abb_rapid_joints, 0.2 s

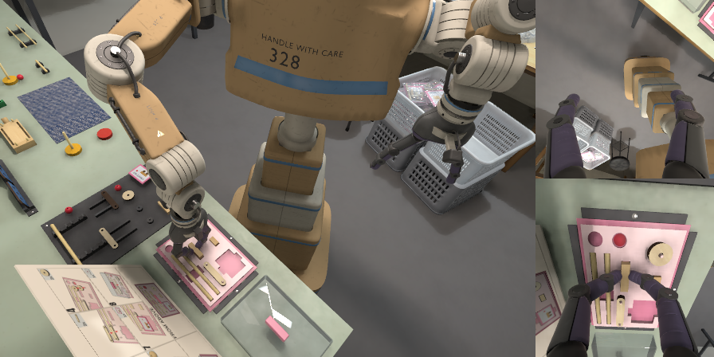R joints 86 16 -113 75 -65 2 3, 433 -197 22, 0 0 -100, -84 54 0, 7, tips 0 -11 146, 0 12 147. L joints 142 33 -118 129 -65 34 -87, 299 233 290, 0 0 -100, 0 -100 0, 126, tips 0 75 146, 0 -74 147. Torso joints 535. Base. Camera 748 -13 757, -61 -5 -79, -18 98 8
T_ROB_R: MoveAbsJ [86.4,16.1,-113.1,74.6,-65.2,1.8,2.8], vmax, fine, tool0;
T_ROB_R: g_MoveTo 6.9;
T_ROB_R: Set_thumb [0.0,-11.5,145.6];
T_ROB_R: Set_index [0.0,12.1,146.6];
T_ROB_L: MoveAbsJ [142.2,33.0,-117.7,129.0,-65.4,34.2,-87.0], vmax, fine, tool0;
T_ROB_L: g_MoveTo 126.1;
T_ROB_L: Set_thumb [0.0,74.6,146.0];
T_ROB_L: Set_index [0.0,-74.1,146.5];
Set_torso [534.7];
Set_base [0.0,0.0,0.0];

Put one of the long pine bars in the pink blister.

T_ROB_R: g_MoveTo 0.0;
T_ROB_R: Set_thumb [0.0,-12.5,145.6];
T_ROB_R: Set_index [0.0,11.0,146.6];
